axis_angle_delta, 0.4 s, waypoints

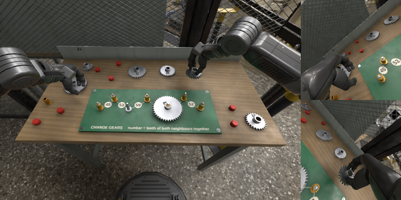R 534 -185 99, 1 0 -100, 95 30 1, 19, tips 16 29 124, 25 63 125, 6 63 125, -10 43 56, -22 41 51. L 443 274 90, 4 -2 -100, -100 6 -5, 26, tips 15 -26 124, 24 -67 125, 6 -67 125, -10 -40 65, -22 -39 59. Base. Head 0 50. Camera 100 1 482, 59 0 -81, 0 -100 0

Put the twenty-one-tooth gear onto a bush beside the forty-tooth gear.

right position: -6.3 3.1 0.0; rotation: 0.20 0.05 0.98 1.9; gripper: 0.5; thumb: 0.3 2.3 -0.8; index: -0.2 -1.3 -0.4; middle: -0.1 -1.0 -0.4; ring: 0.0 0.0 0.0; little: 0.1 -0.1 0.0
left position: -0.2 14.3 -1.1; rotation: 0.08 0.24 0.97 7.8; gripper: 2.6; thumb: 0.0 0.0 0.0; index: 0.0 0.0 0.0; middle: 0.0 0.0 0.0; ring: 0.0 0.0 0.0; little: 0.0 0.0 0.0
base: 0.0 0.0 0.0
